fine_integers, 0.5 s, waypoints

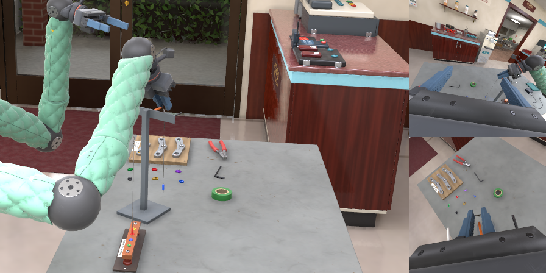R 712 272 1107, 25 54 -80, 90 -43 0, 17. L 505 538 1265, 94 -28 -18, -27 -96 9, 110. Camera 1017 -1560 1684, -9 94 -34, 99 12 5
71202,27226,110692,-22839,-14419,-7501,1677,50459,53823,126510,22353,-2194,18357,11000

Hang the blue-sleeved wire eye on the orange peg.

70390,25679,110691,-22846,-14426,-7498,1084,50471,53857,126483,22345,-2203,18368,11000
